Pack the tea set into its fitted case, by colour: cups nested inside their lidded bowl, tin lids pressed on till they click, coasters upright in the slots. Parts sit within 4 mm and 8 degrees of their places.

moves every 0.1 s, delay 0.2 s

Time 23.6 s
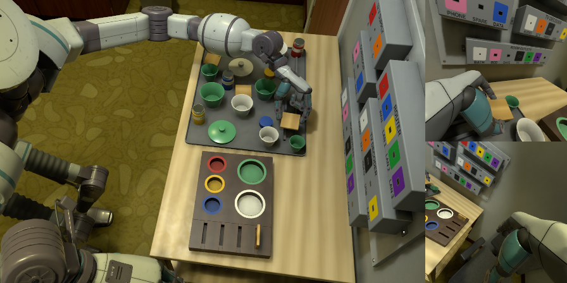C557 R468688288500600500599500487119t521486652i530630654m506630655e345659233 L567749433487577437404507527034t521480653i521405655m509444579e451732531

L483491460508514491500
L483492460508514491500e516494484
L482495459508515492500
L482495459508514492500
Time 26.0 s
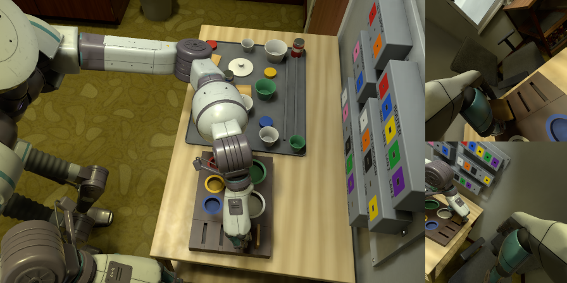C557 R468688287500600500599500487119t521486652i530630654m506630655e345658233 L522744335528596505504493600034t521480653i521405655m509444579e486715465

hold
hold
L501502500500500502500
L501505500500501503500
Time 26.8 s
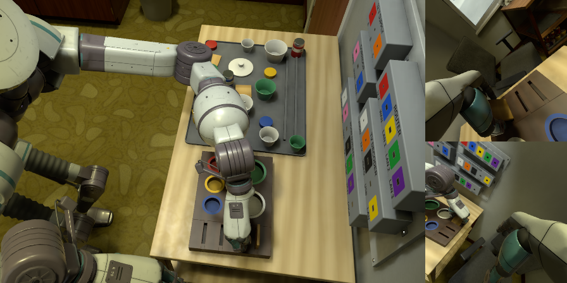C557 R468688287500600500599500487119t521486652i530630654m506630655e345659233 L522747334526596505507493600034t521480653i521405655m509444579e486717463

L502502499500500496500
L501501499499500494500
L499501499499501492500
L496501499499501490500
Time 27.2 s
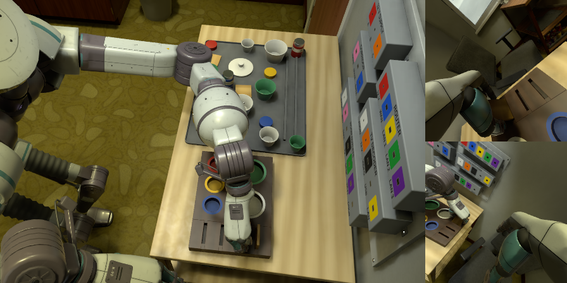C557 R468688287500600500599500487119t521486652i530630654m506630655e345659233 L523749334530595505506493600034t521480653i521405655m509444579e486718463

L494502500497502488500
L494503502495503487500
L494504503495504487500t503480497
L493504503495503488500e495508518
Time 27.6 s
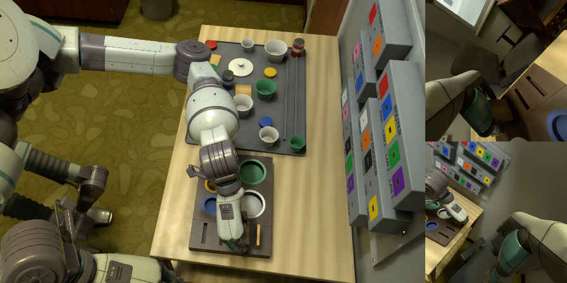C557 R468688287500600501599500487119t521486652i530630654m506630655e345659233 L523749334543590502507494600035t520480653i521406655m509444579e485719467

L493504503496502489500e495509516
L493505503497502490500e494511512
L494506502498501491500
L495505501499500493500
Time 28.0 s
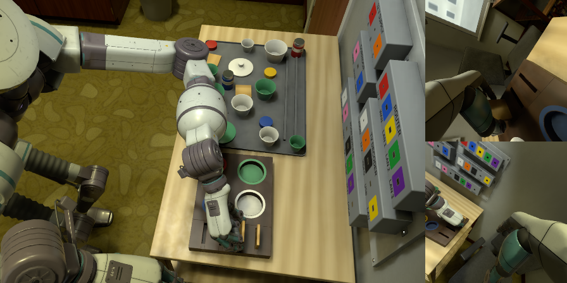C557 R468688288500600501599500487119t521486652i530630654m506630655e345659233 L520750335558581494511500599035t522480653i521406655m509444579e483723474

L497504500500500496500
hold
hold
L499503500499500498500
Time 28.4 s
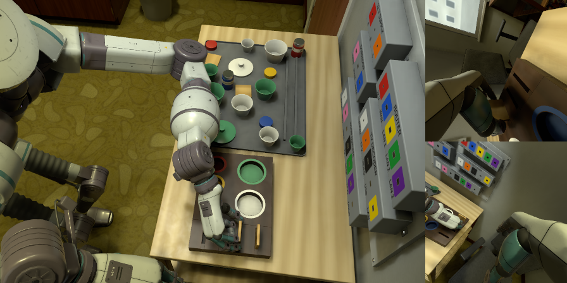C557 R468688287500600500599500487119t521486652i530630654m506630655e345659233 L519751335567574492512500599035t522480653i521406655m509444579e481727477

L497506500499500497500
L498506501500500498500
L499504500
L499503500
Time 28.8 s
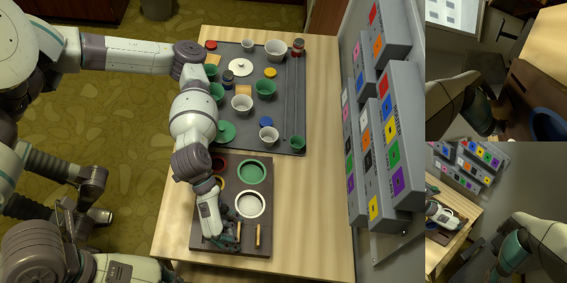C557 R468688288500600500599500487119t521486652i530630654m506630655e345659233 L518753335569572491512501599035t522480653i521406655m509444579e480729477

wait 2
Lt501490499i501510499
Lt501500500i500501500
Lt500501500i500499500
hold
Lt500501500i500499500
hold
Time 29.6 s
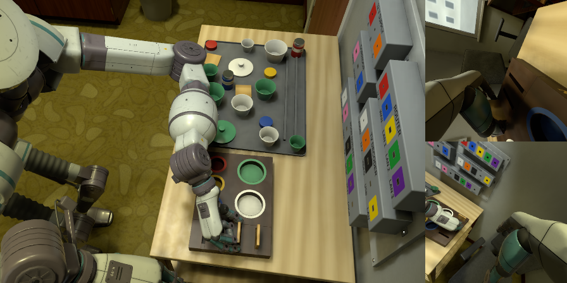C557 R468688287500600500599500487119t521486652i530630654m506630655e345659233 L518754335569572491512501599037t521482653i521404655m509444579e480730477

Lt500505500i500495500m500500501
Lt500506500i500493500m500501506
Lt500504500i500494500m500502509
Li500498500m500502509
L501497500m500500507
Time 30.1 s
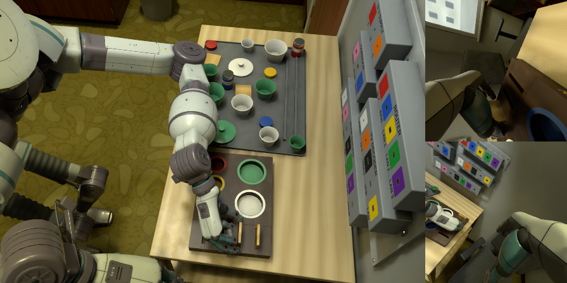C557 R468688287500600500599500487119t521486652i530630654m506630655e345659233 L518754335569572491512501599043t521486653i521400655m509445580e480730477

L500493500t500499500m500499505
L500487500m500499504
L500481500
L500480500
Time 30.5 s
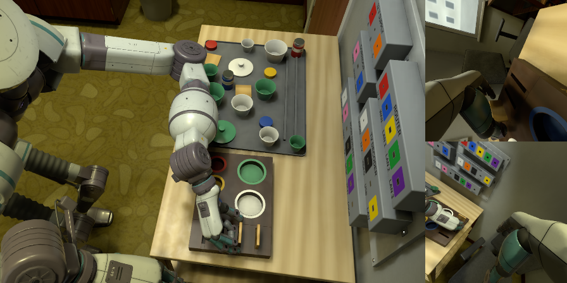C557 R468688287500600500599500487119t521486652i530630654m506630655e345659233 L518752335569572491512501599045t521487653i521397655m509446591e480729477

L500485500
L500491500
hold
L500499500
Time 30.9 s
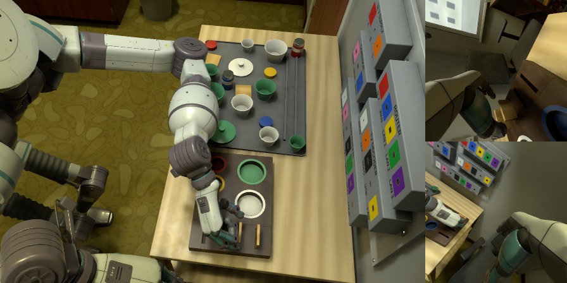C557 R468688287500600500599500487119t521486652i530630654m506630655e345658233 L518744335569572491512501599045t521487653i521397655m508445593e482725476

hold
hold
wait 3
L500498508499499501500t500497500i500503500
L499496518497497503500t500493500i500506500e497498518
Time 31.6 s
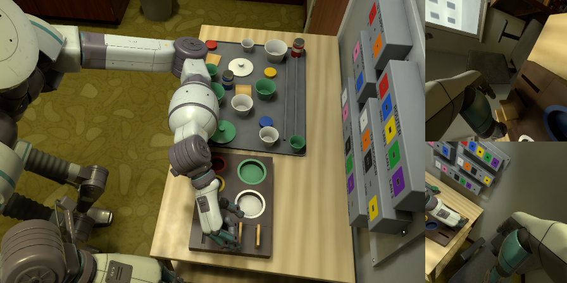C557 R468688287500600500599500487119t521486652i530630654m506630655e345659233 L518744335569572491512501599045t521487653i521397655m508445593e482724476

L498495531496495506500t500490500i500509500
L497496542494494509500t500489500i501511500
L498497549493492511500t500490500i501511500
L497498553493491512500t500490500i502512500
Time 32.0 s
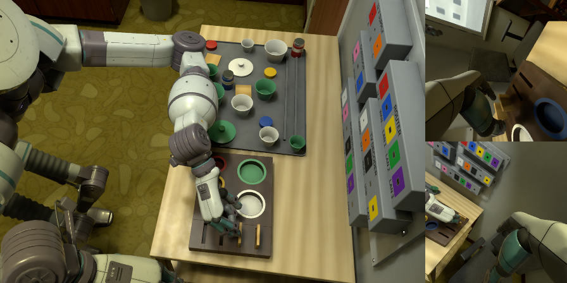C557 R468688287500600501599500487119t521486652i530630654m506630655e345659233 L517742345565576491506506600034t521479653i521404655m509445593e480724484

L497498554493491512500t500491500i501511500e476501550
L497499553493491511500t500490500i501506500e473499550
L497499553493491511500t500491500i500506500e471498549
L497500554493491512500t500496500i500505500e468497549
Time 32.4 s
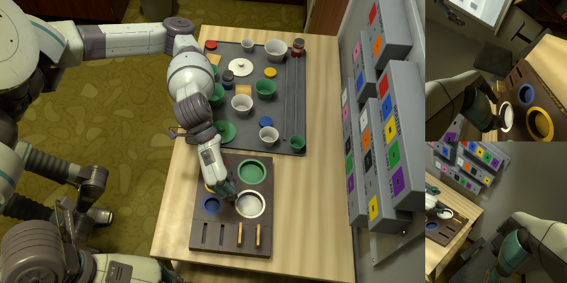C557 R468688287500600501599500487119t521486652i530630654m506630655e345659233 L516742365553584490493516599018t521469654i523416655m509445593e471726505

L497500554493491512500t500500499i500502500e466494548
L497499554493491512500t500495498i501507498m500500499
L497499554493491512500t500498500i500501500m500500501
L497499554493491511500m500500501
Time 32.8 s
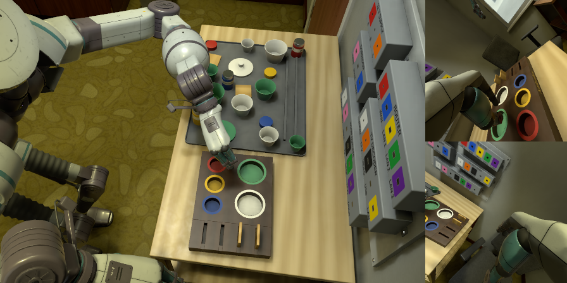C557 R468688287500600501599500487119t521486652i530630654m506630655e345659233 L514742392538591486475525593008t521462653i523423655m509445593e458725527

L497500554493491512500m500500501
L497500554493492512500
L498500554493492512500e457476535
L498500554493491512500
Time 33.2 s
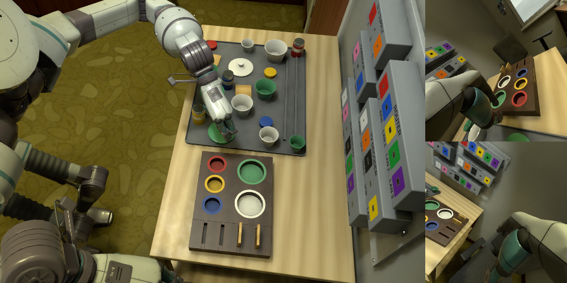C557 R468688288500600501599500487119t521486652i530630654m506630655e345659233 L512741415524595480458529586005t521460653i523424655m509445593e440720546

L497500554493491511500
L496501554493491511500
L497501554493491512500
L498500554493491512500
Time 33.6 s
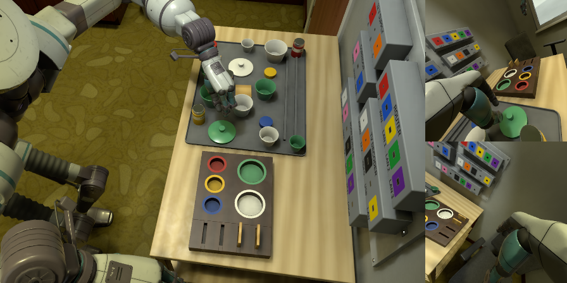C557 R468688287500600501599500487119t521486652i530630654m506630655e345659233 L510741439511595471442530576005t521460653i523423655m509445593e420710560

L497501554493491512500
L497501555493491512500
L497501555493492512500
L496501554493492511500
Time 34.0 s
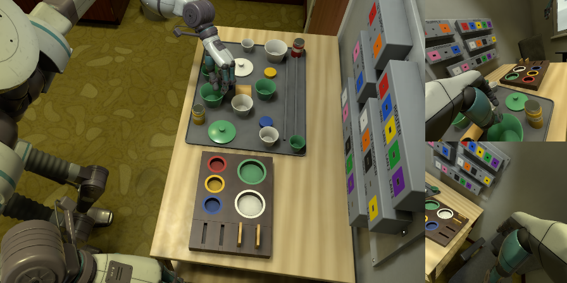C557 R468688287500600501599500487119t521486652i530630654m506630655e345659233 L508741462499592462427526564005t521460653i523423655m509446593e403699568

L496502554493491511500
L497503554493491512500
L497505554493491512500
L496508554493492512500e484490502
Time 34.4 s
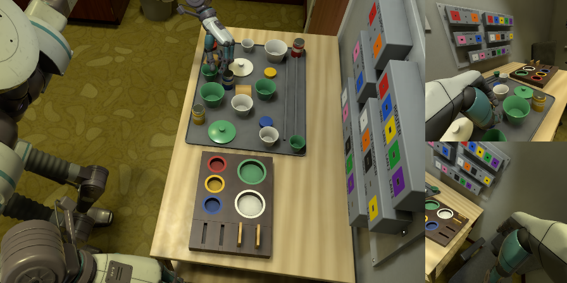C557 R468688287500600501599500487119t521486652i530630654m506630655e345659233 L506742486489586451416519551005t521460653i523423655m509446593e390687572

L496512553493492512500
L497517550493491511500
L497525542494492511500
L497529531495494509500
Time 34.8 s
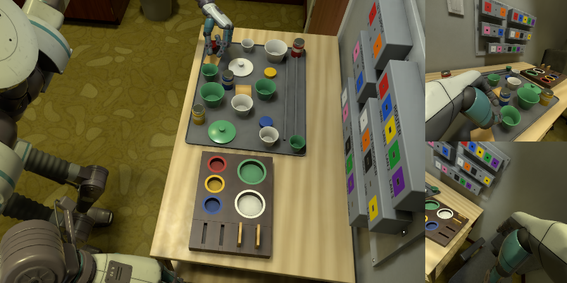C557 R468688287500600501599500487119t521486652i530630654m506630655e344659233 L505744506483579441409509539005t521460653i523423655m509445593e383682572

L499527516497496506500
L500520506499498503500
L500511501
hold
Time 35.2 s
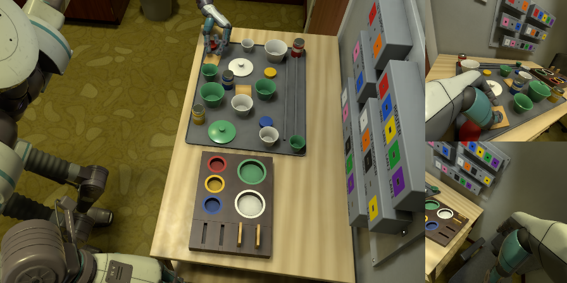C557 R468688288500600500599500487119t521486652i530630654m506630655e345659233 L504756520479571432404500529005t521460653i523423655m509445593e384683572

L500500499
hold
hold
L500503499500500499500
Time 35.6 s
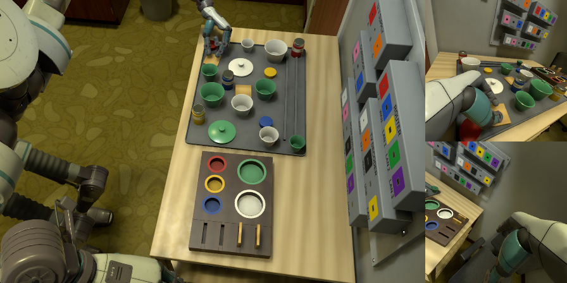C557 R468688287500600500599500487119t521486652i530630654m506630655e345658233 L503758520479571433404499529005t521460653i523424655m509445593e385684572

L500505499500501499500
L500506499
L500505500
L500504500
hold
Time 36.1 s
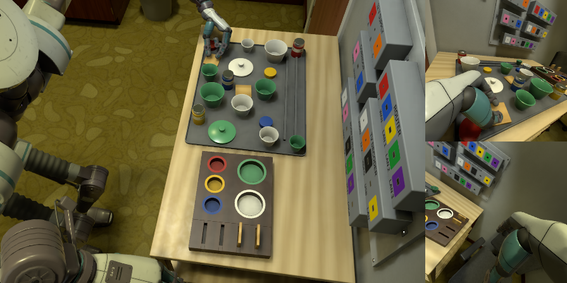C557 R468688287500600500599500487119t521486652i530630654m506630655e345658233 L503760520479571433405500530005t522460653i523423655m509445593e385685572

L504503498t497501500
L507502497
L509502497t496500500
L508503498500500499500
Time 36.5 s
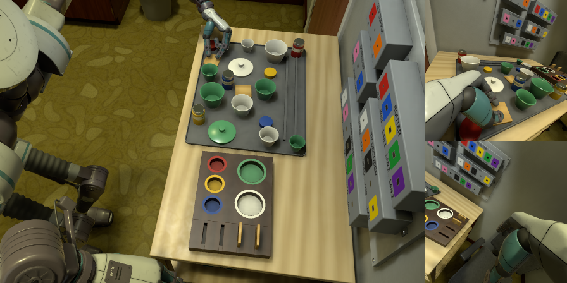C557 R468688287500600500599500487119t521486652i530630654m506630655e345658233 L504760520479571433405500530005t524460653i524424655m509446593e386685572

L505503499t495499499
L502502499
L501500499t494498499
L500497500
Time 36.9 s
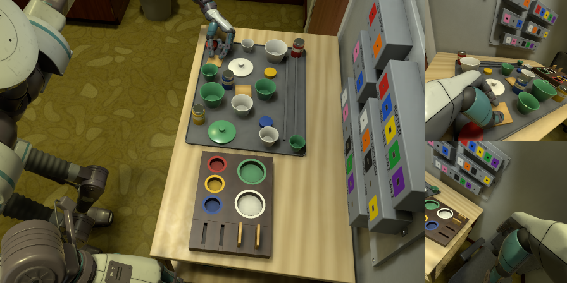C557 R468688287500600500599500487119t521486652i530630654m506630655e345658233 L507760519479571433405500530006t524462654i524424655m509446593e388687572

L500495500
L500494500
Lt502500500
L500498500
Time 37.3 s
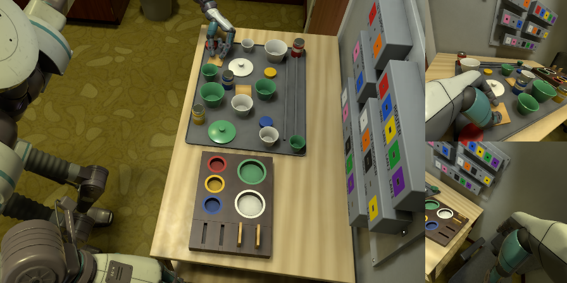C557 R468688287500600500599500487119t521486652i530630654m506630655e345658233 L507759519479571433405500530005t518460653i524424655m509445593e388687572

Lt503501501
hold
L500499500t501502500i500499499
L500493500t501505500i500495500
